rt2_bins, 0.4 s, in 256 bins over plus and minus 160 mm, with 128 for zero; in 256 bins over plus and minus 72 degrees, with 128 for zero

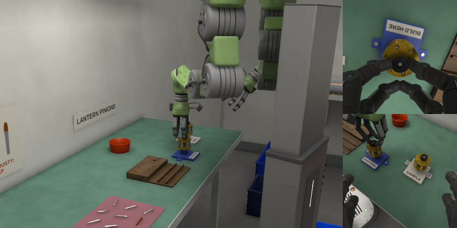R 321 -317 1017, 51 53 -68, 76 -64 8, 126, tips 18 -74 147, 18 74 147, -18 74 147, -18 -74 147. L 409 -83 895, 0 1 -100, -45 89 1, 17, tips 19 16 145, 18 -16 146, -18 -4 146, -18 5 146. Base. Camera -466 1146 1407, 58 -77 -27, -79 -61 2

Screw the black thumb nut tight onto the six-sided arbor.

0 128 128 128 128 128 128 0 128 128 128 128 128 128 128 128 128 128 128 128 129 125 128 128 128 108 251 128 128 128 128 128 128 128 128 128 128 128 129 128 128 128
